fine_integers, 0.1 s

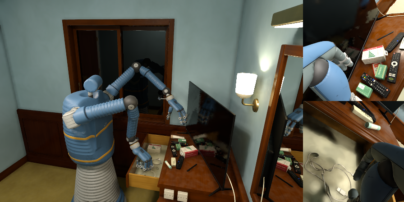R 517 -56 78, -5 -11 -99, 96 -28 -1, 14, tips 29 47 176, 31 103 179, 11 70 120, -18 64 107. L 740 360 402, 0 0 -100, -88 47 0, 154, tips 26 17 196, 37 -167 198, 7 -168 200, -22 -169 194. Camera 878 -1448 1195, -20 93 -31, 98 21 1
51720,-5618,7795,24635,18445,-1606,1384,2917,4657,17630,3130,10286,17854,1065,6976,11995,-1843,6443,10672,74028,36020,40231,-16173,26927,0,15360,2649,1732,19638,3708,-16707,19849,707,-16769,19955,-2204,-16858,19365

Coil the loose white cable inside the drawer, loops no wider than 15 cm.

51663,-5723,6550,24591,18434,-1313,1420,2910,4649,17632,3118,10305,17861,1061,6976,12007,-1768,6444,10682,74024,36024,40191,-16178,26948,17,15360,2643,1729,19639,3711,-16706,19849,707,-16768,19955,-2209,-16858,19365
